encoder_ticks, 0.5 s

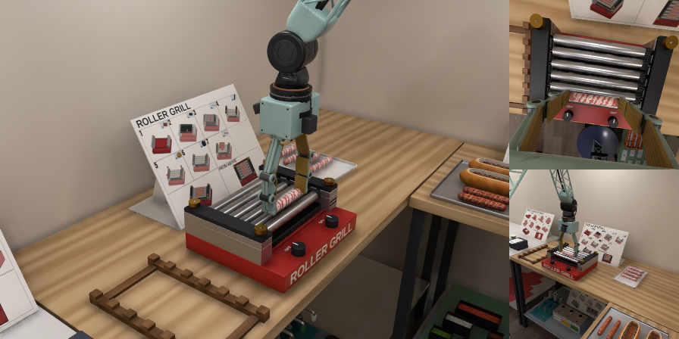R joints -12 41 108 0 32 11, 759 151 134, 0 0 -100, 1 -100 0, 123. Torso joints 178. Base. Camera 195 1043 688, 54 -73 -42, -80 -60 1
1916,2512,3272,2052,2407,2171,123,178,0,0,2048

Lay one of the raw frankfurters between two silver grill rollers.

1916,2518,3274,2052,2397,2171,120,178,0,0,2048
